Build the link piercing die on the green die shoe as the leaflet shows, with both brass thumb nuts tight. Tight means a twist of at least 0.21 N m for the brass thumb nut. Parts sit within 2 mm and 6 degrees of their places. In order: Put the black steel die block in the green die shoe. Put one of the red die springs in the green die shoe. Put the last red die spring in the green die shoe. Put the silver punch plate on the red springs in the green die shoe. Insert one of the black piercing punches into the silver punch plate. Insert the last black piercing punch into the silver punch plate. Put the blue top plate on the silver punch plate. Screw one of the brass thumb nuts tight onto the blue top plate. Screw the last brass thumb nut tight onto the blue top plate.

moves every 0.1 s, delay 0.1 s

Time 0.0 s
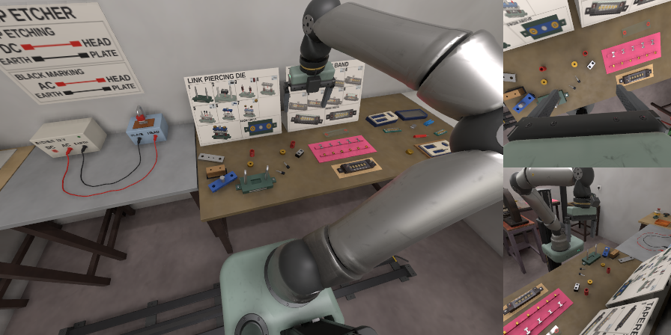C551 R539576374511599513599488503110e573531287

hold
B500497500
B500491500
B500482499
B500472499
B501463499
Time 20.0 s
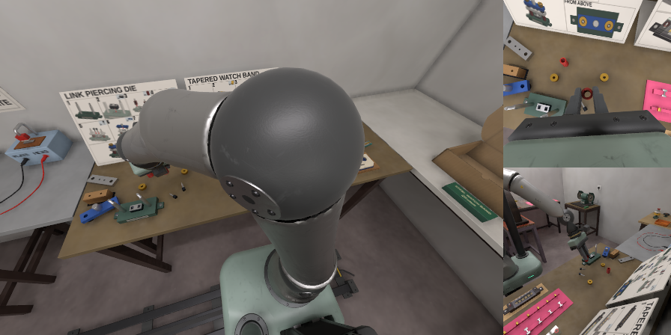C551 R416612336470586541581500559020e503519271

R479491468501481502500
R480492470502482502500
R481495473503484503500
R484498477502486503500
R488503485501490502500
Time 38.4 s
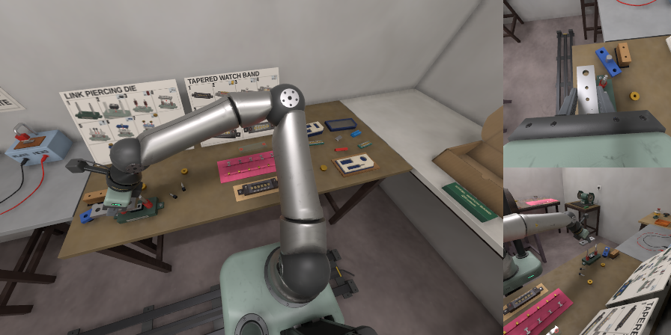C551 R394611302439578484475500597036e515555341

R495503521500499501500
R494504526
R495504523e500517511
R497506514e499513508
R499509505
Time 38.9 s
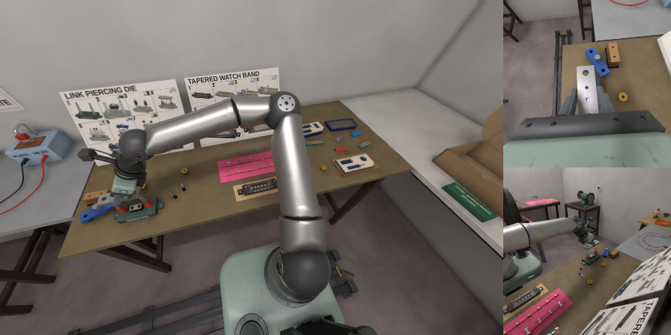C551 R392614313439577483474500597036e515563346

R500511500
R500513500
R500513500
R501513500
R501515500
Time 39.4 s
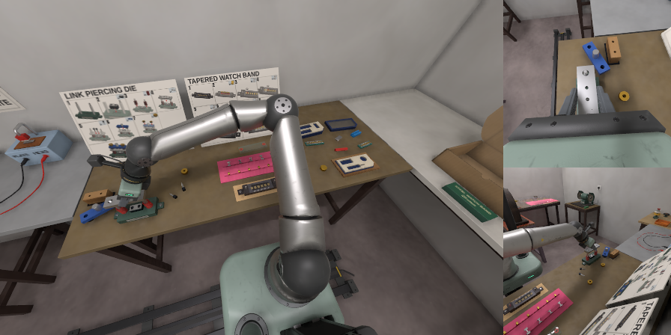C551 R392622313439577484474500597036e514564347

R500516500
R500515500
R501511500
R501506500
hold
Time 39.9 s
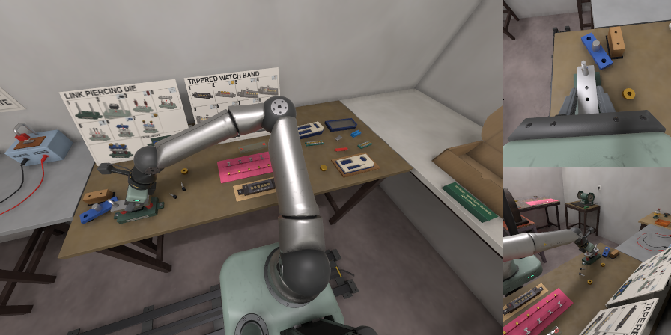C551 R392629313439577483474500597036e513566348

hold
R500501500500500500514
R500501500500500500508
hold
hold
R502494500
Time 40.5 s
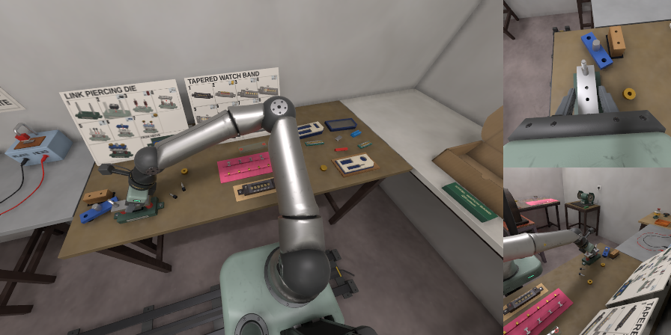C551 R392629313439577483474500597044e513566348

R505485501
R509475503500502499500
R512468505499505497500
R515469506499510496483
R518478507499514494500
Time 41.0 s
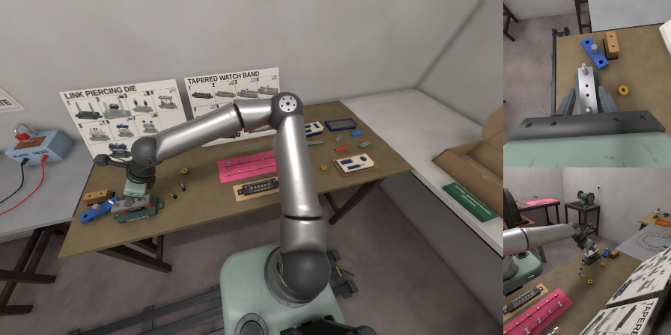C551 R396617315440579486480501598044e519558344

R519487507499517493500e511473480
R518493508499519493500
R518496508499519494500
R517499507499519495500
R517501508500519496500
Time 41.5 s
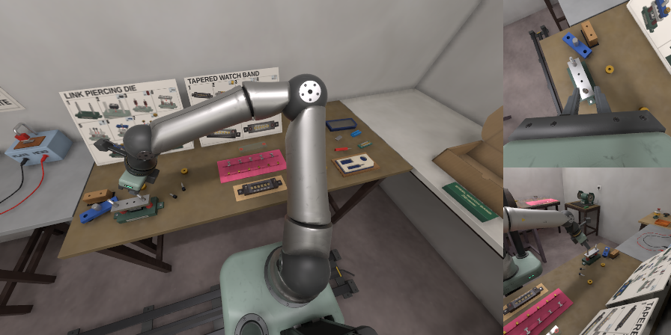C551 R406611319448585504514504599027e525543332

R517501507501519497500
R518502508501519497500
R517503508501519498500
R517505508501519499500
R517505507502520500500
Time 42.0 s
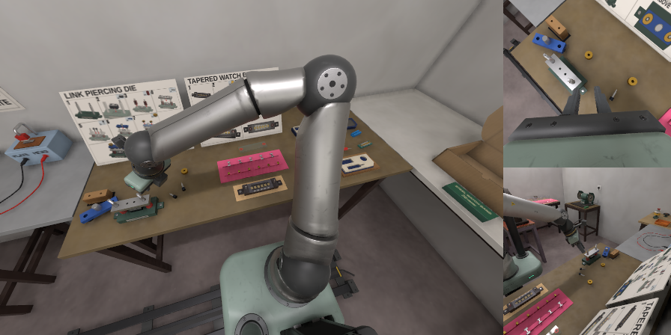C551 R416613323457587522549502587027e526530316

R516506508503520500500
R516508508503519501500
R516511509503519502500
R517514509503519502500
R514519509503517502500e484494483
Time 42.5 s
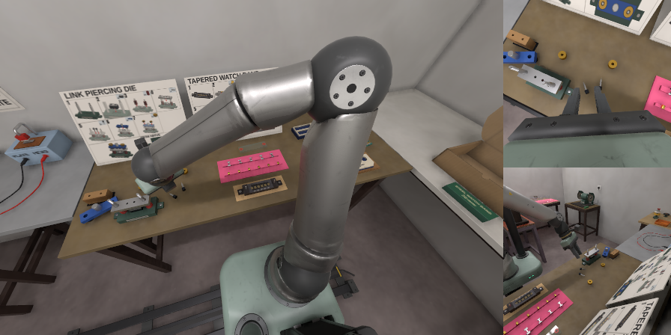C551 R425617328467585541577499563027e522521298

R511526509503514503500e482500498
R507528507503510502500e482505510
R503524505502505501500
R500516504
R500507501
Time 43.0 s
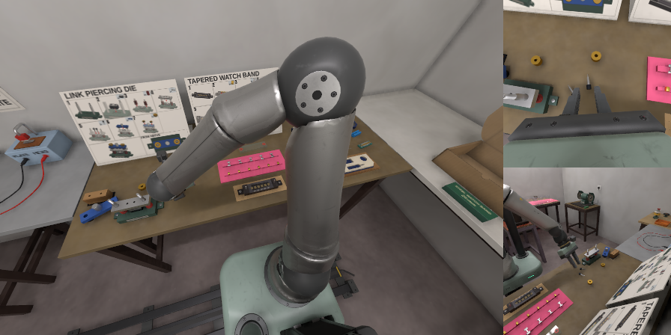C551 R429631332473582551588500548027e514524302

R500502500
hold
hold
hold
R499508503
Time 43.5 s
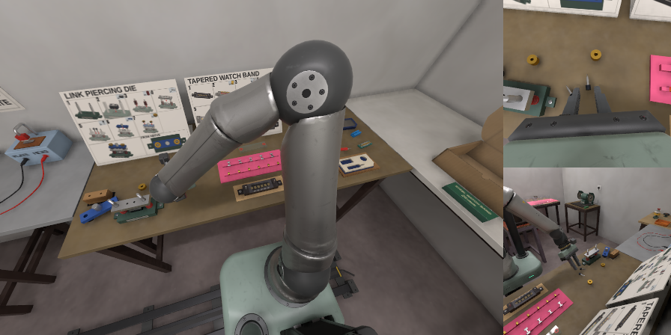C551 R429632332473582551588500548027e513524302

R498516506500499500500
R497519507
R497517506
R498514505
R499511503
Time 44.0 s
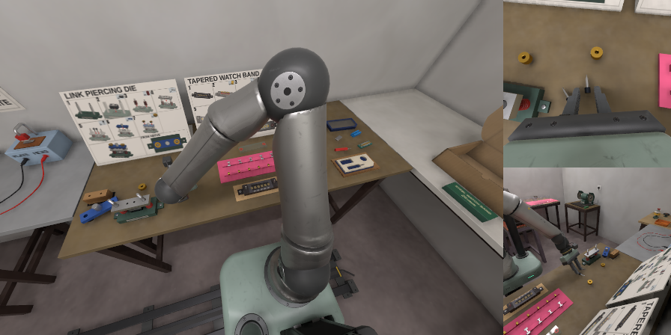C551 R428640335472582550587500549027e509529311

R499506501
hold
hold
R500500501500500500473
hold
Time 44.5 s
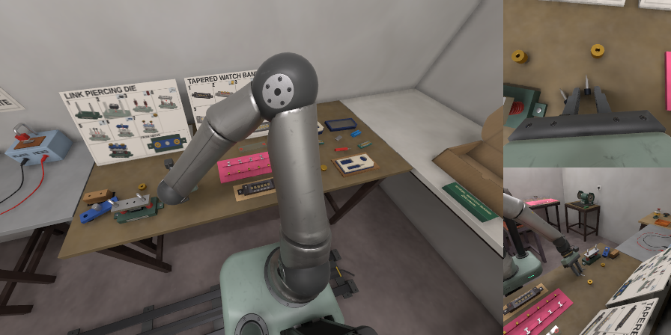C551 R427642336472582550587500549025e508530313

R500500500
hold
R500498499
R502491498
R503484496
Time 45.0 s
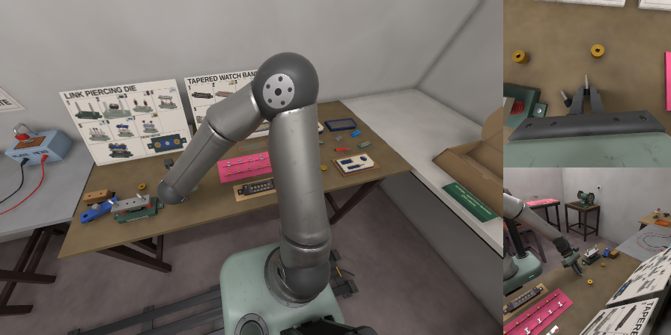C551 R428640335472582550587500549011e509529311

R503481494
R502483495
R502490497e507495493
Re503500500
hold
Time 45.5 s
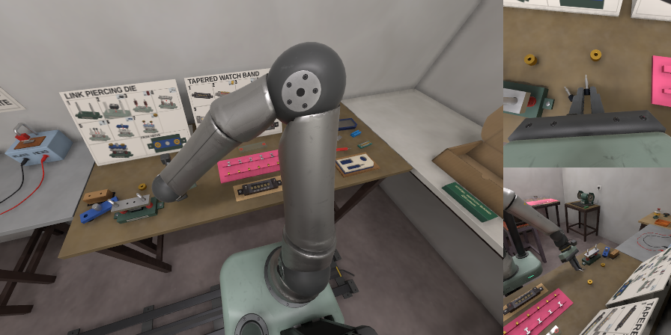C551 R429634333472582550587500549011e513525305

hold
R497490500498504504500
R493481499495509509500
R489479496492515515500
R486482496489520520500
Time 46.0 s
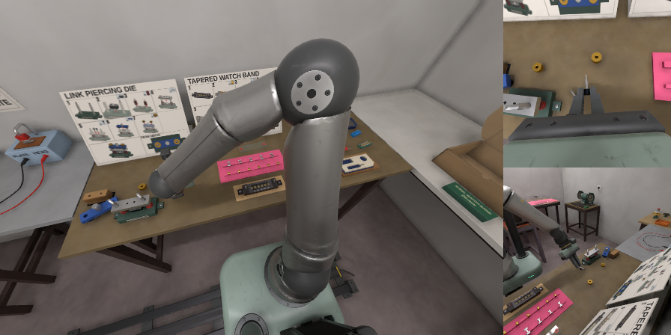C551 R426627333468581548592515536011e515523299

R484485495487523522500
R484487495485523522500
R483489495485522522500
R484490495485522522500
R483491494483522521500e499498496
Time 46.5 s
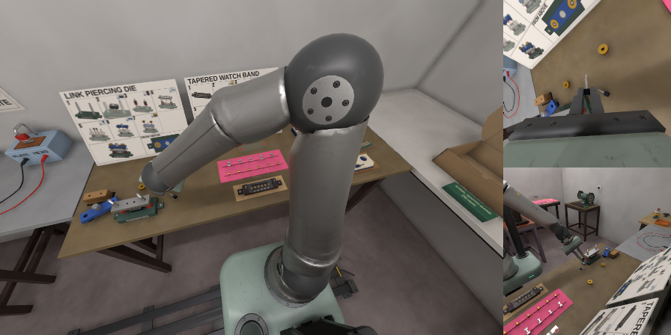C551 R417620330454578543582556486011e516520293

R484491495482522521500e499499498
R484492496481522520500
R484492494481521520500
R484493495480521520500
R484492494479520520500
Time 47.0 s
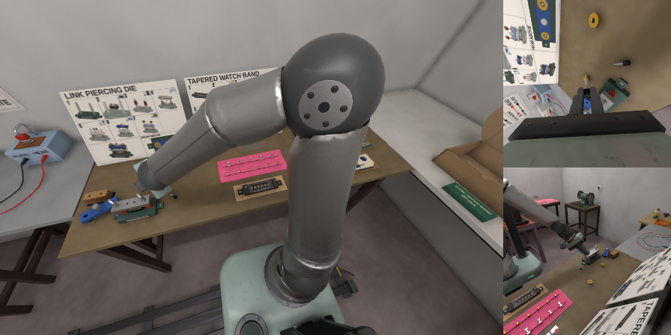C551 R408616327442572537541566437011e514520292

R484492495479520519500
R484492495478520519500e500504511
R484493495477519519500e503507521
R485494494476519518500e504510530
R483496490475518517500e504515540
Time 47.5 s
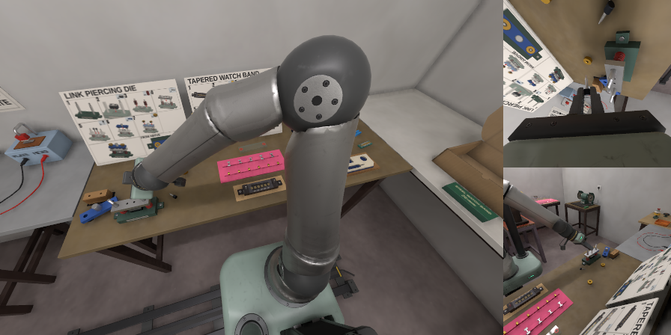C551 R399612324430564532492537408011e514523299

R482499487476517517500e501522547
R483506481480514515500e494527547
R485512477484510511500
R489513482491505506500
R493512489497502502500
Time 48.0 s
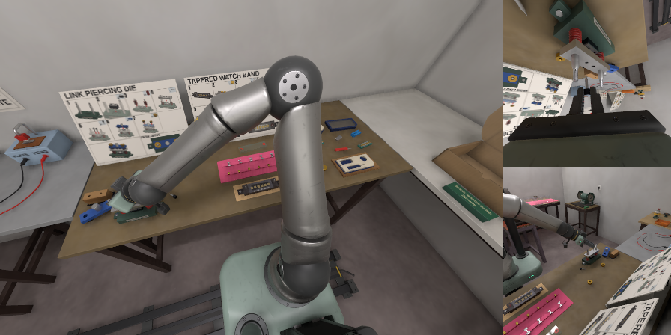C551 R391616314423557528466501406011e510535321

R497508495
hold
hold
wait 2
R500503499
R500507499
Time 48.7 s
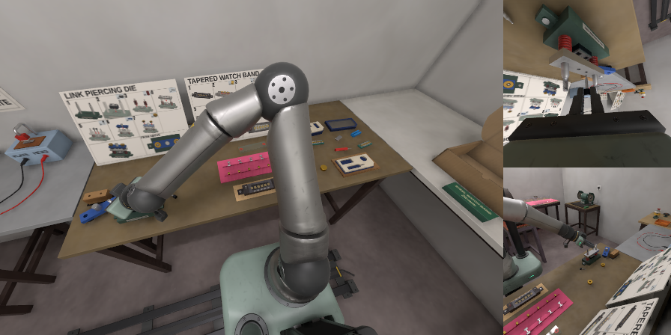C551 R390618313423557528466500406011e508537323

R500508500
R500507500
R500508500
R500509500
R500509500
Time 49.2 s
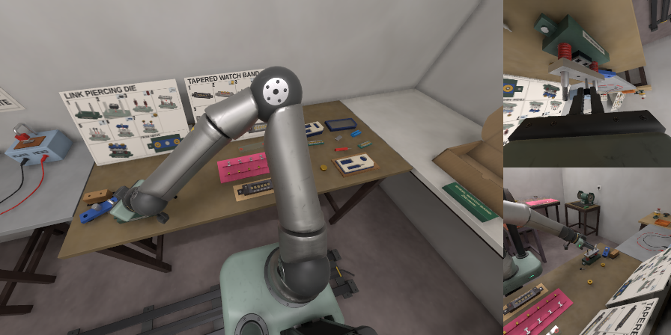C551 R390622313423557528466500406011e506540326

R500509499
R500506499
R500502500
hold
hold
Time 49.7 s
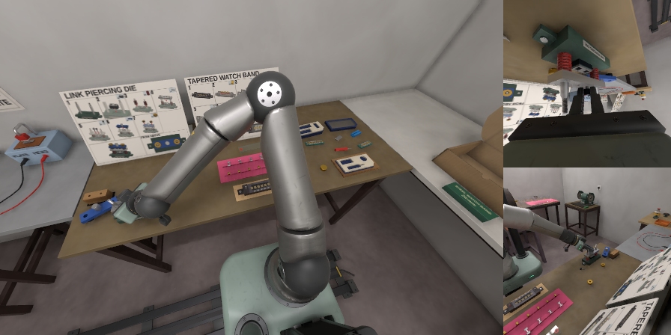C551 R390625313423557528466500406011e504542328

R500500500500500500515
R500500500500500500505
hold
hold
R500494500
R500485500
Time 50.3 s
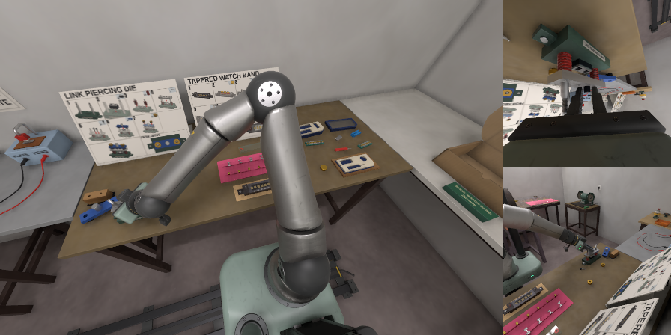C551 R390625313423558528466500406016e505542327

R503476501499500499519
R507471502499500498500
R518474506498501496500
R535484511496502491500
R546495514495502488500
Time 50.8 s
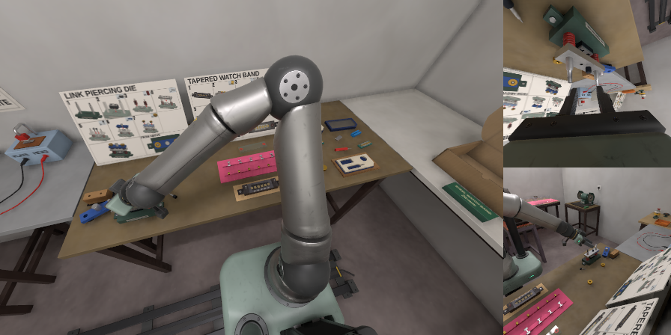C551 R396612315427562527465500406035e518527310

R548503515495502488500e532484469
R547512516495502488500e533502506
R545521515495502488500e530512525
R535529512496502490500e516512522
R521535509498501493500e497506512
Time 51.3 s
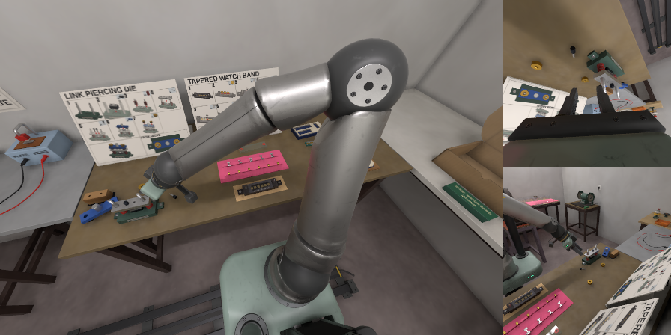C551 R421618323443579524461499408035e533526308

R509533506499500496500
R502525503
R499516502
hold
hold
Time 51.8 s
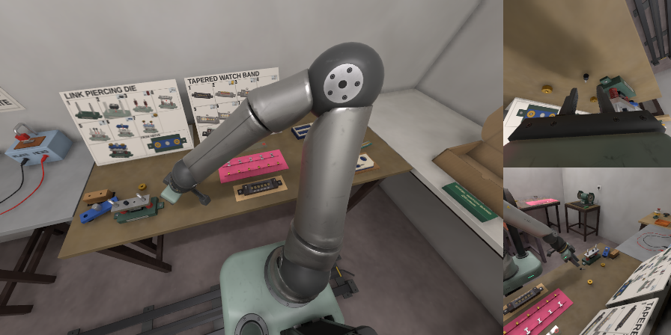C551 R424631325447582523460500408035e526526309

hold
hold
hold
R498505501500503500500
R495509502500506500500
R493512503500507500500
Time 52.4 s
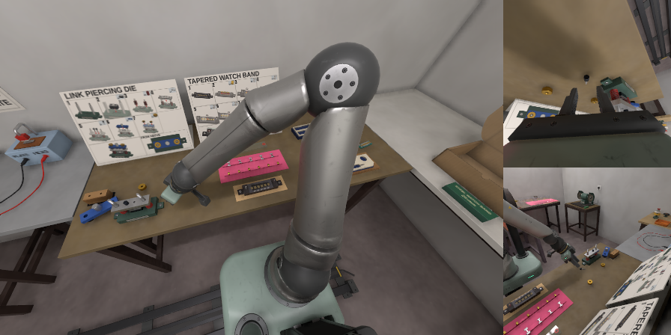C551 R424633326448582525457500410035e523527309

R493515504500507500500
R494516503500505500500
R495514502500503500500
R497512502
R497509501
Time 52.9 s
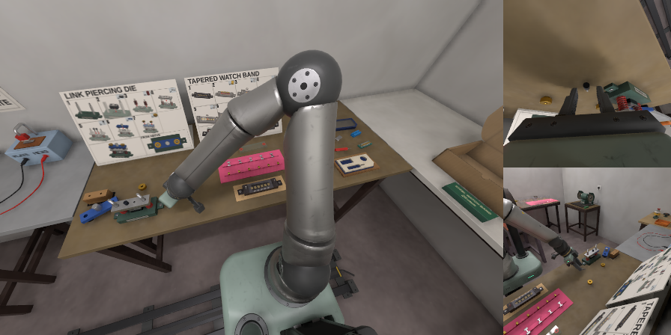C551 R420641327450582529449500414035e516532318

R499505500
hold
R500501500
R500501500500500500465
hold
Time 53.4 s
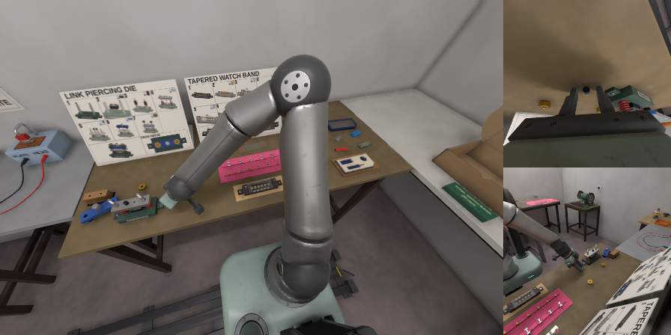C551 R420642327450582529449500414035e515533319

hold
hold
R500500500
R502492499
R504484498
R505481497
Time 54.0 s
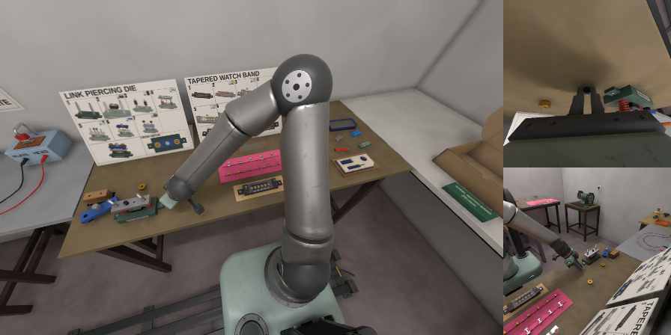C551 R421640327450582529449500414012e517530315

R505483497
R503490498
hold
hold
hold
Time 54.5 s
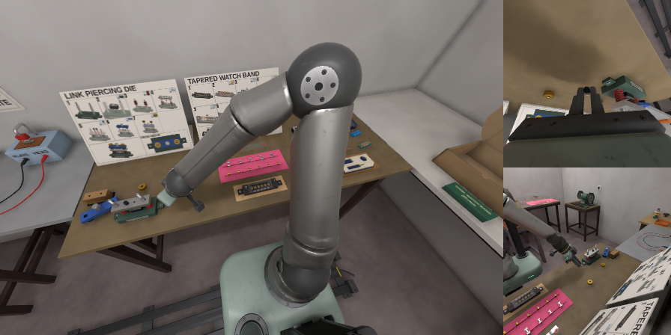C551 R422634326450582529449500414012e519526309

R498490500504496498500
R496481500508490496500
R494479499514483494500
R492481500518478492500
R490484499521475490500
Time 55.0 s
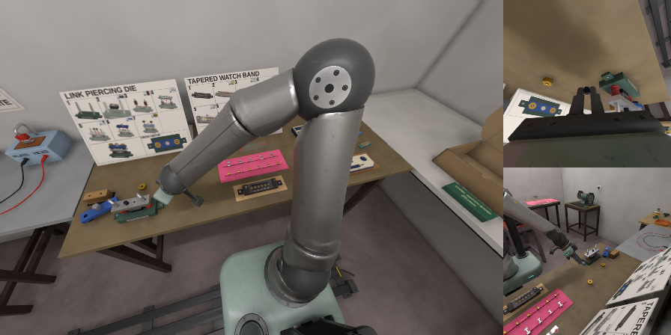C551 R420626326450580533472521406012e520523303

R490486500522475489500e497499497
R490488499522475489500e496500499
R490489499522475488500
R490490499522476488500
R490490499522476487500
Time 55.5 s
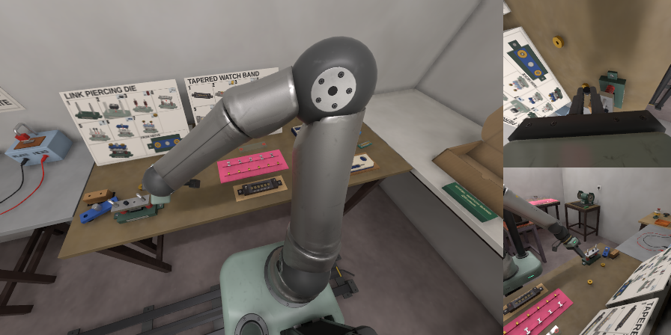C551 R415620325449576541519556420012e518523301

R490491499522477487500
R490491499522477486500
R490492499522477486500
R490492498522478485500e493502501
R490492498522478485500e492502502
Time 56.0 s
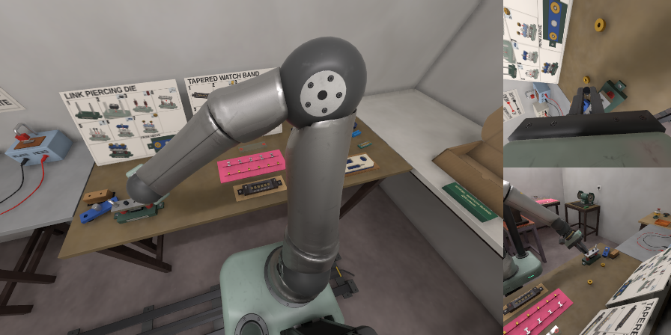C551 R409615325448570549563570466011e514523300

R490493498522478484500
R489494497522479484500
R489495496522479483500
R489495495522479482500
R489495494522480482500
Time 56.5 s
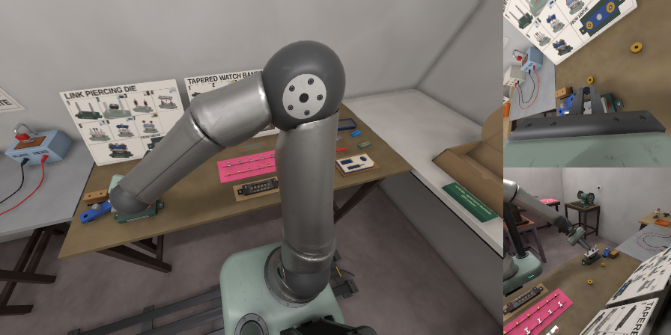C551 R403611323448564556585548524011e508524299

R488498491522481482500
R487501488522482483500
R487507483518485486500
R489512481512490489500
R494515487506495494500e482510509
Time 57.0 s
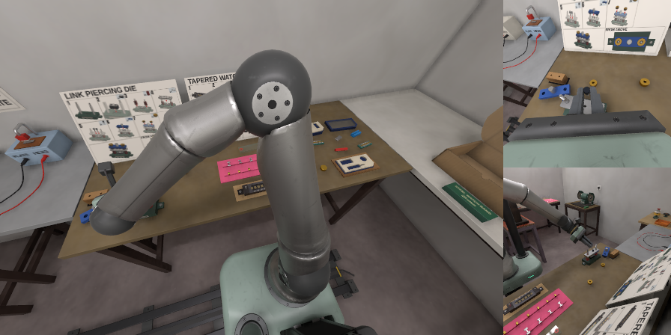C551 R397613316448558563579505562011e497527300

R498515496e489509510
R500509500500499500500
R500503500
hold
hold
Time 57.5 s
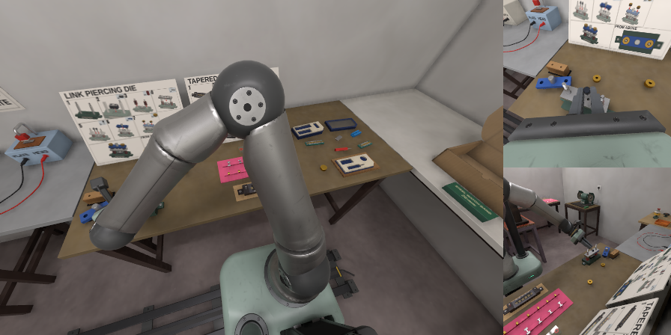C551 R396617314447557563577500564011e494529303

hold
R500501500498500498500
R500502500495500495500
R500503500494500494500
R500503500495500495500
R500504500496500496500
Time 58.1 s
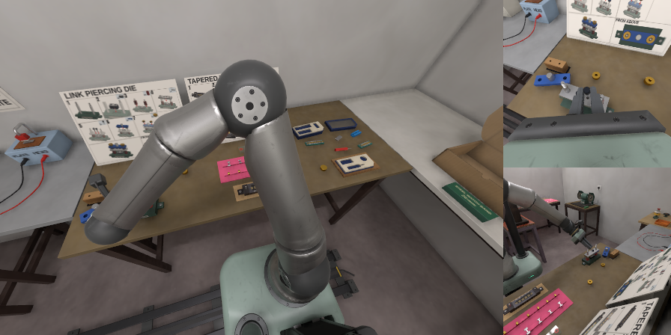C551 R396618314452565559577499564011e495529304

R500504500497500497500
R500505500498500498500
R500506500
R500508500
R501510500
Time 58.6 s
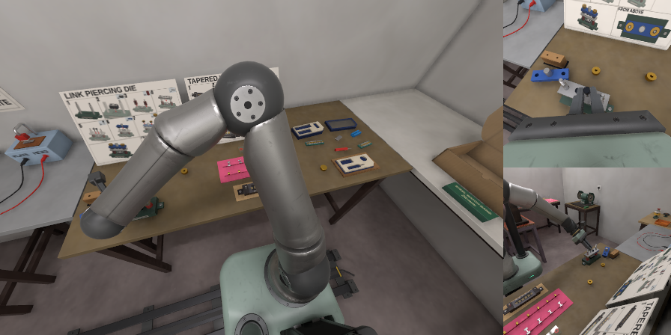C551 R396621314454569556577498564011e493531306

R500510500
R501509499
R501506500
hold
hold
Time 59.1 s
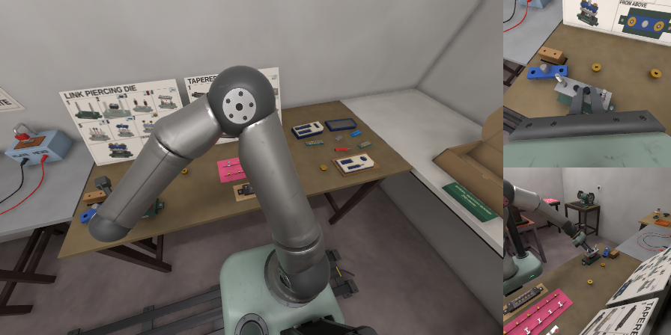C551 R396625314454569556577499564011e492532307

hold
R500500500500500500515
R500500500500500500505
hold
hold
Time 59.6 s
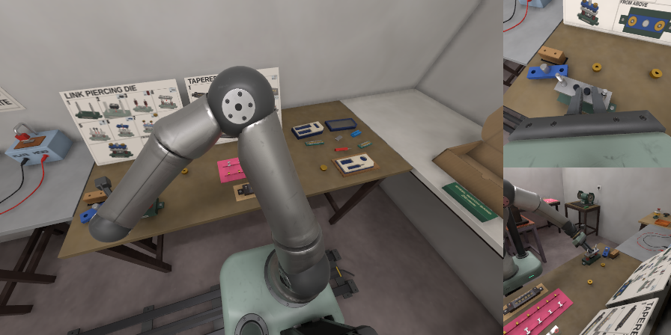C551 R396626314454569556577499564016e491532307

R503496496
R508488490
R511481486
R510478485500500499500e516487484
R497479487497498496525e509494495
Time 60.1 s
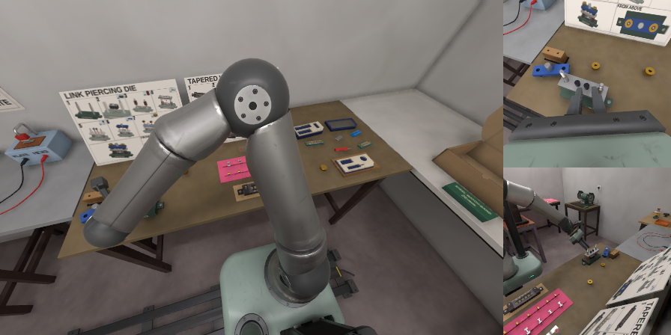C551 R400618309454569556576498565016e497527301

R475480492493495492500e493507512
R457484497490492490500e478521526
R450489499489490490500e467531531
R449496501490490490500e460537528
R449506504490491491500e456540522
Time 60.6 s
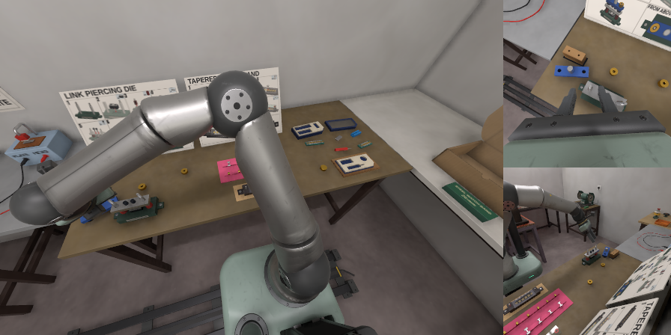C551 R378611307461585537566498575041e484539313

R455518508492493494500e460539516
R465526511496495497500e468534510
R476527509498497499500e478526506
R486523507e487517504
R494514505
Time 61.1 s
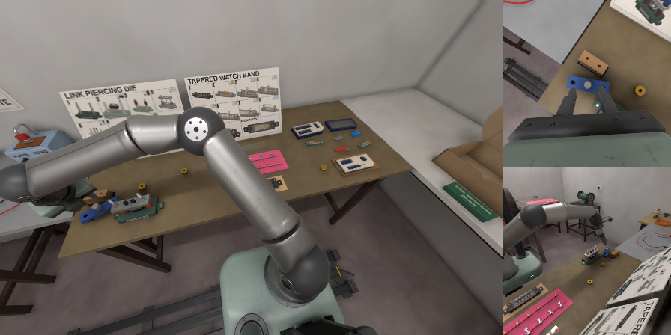C551 R361623311465590526559500580041e468556318

R498506502
hold
hold
hold
hold
R499509502
